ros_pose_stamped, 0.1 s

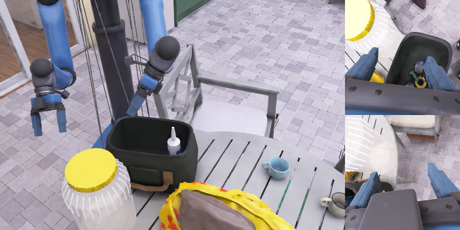R 635 -216 1044, 70 0 -72, -29 -91 -28, 94. L 674 85 1135, 21 -59 -78, -93 13 -35, 89. Camera 1443 107 1764, -74 10 -66, 17 99 -4
right_pose: {position: {x: 0.6348, y: -0.2156, z: 1.0444}, orientation: {x: -0.907, y: 0.193, z: -0.367, w: 0.078}}
right_gripper: {position: 0.0940}
left_pose: {position: {x: 0.6743, y: 0.0849, z: 1.1346}, orientation: {x: 0.580, y: -0.744, z: 0.315, w: 0.103}}
left_gripper: {position: 0.0888}

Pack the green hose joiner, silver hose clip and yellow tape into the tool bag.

left_pose: {position: {x: 0.6751, y: 0.0842, z: 1.1379}, orientation: {x: 0.582, y: -0.739, z: 0.321, w: 0.109}}
